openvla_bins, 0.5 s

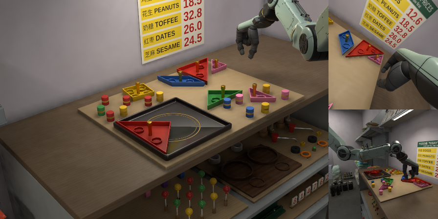R 320 -222 1704, 2 87 50, -55 -41 73, 13, tips 20 34 149, 20 79 150, 8 52 89, -13 48 80. Base. Camera 726, -4 -89 -46

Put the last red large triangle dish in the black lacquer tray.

128 128 128 128 128 128 29 128 128 128 128 128 128 128 128 128 128 128 128 192 128 128
